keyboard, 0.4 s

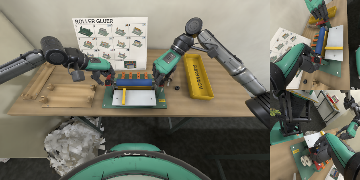R 123 371 293, -1 100 0, -80 -1 -60, 17, tips 15 24 124, 15 69 125, 7 43 74, -10 40 66, -22 39 59. L -129 369 294, 0 100 0, -80 0 -60, 18, tips 14 -24 124, 15 -70 125, 7 -44 74, -10 -40 66, -22 -39 60. Base. Head 0 50. Camera 1298, 0 83 55, 100 0 0

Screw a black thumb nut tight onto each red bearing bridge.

R> r1 w1 x5 thumb -1 4 0 index 0 -4 0 L> d1 s1 x6 thumb 1 -4 0 index 0 3 0
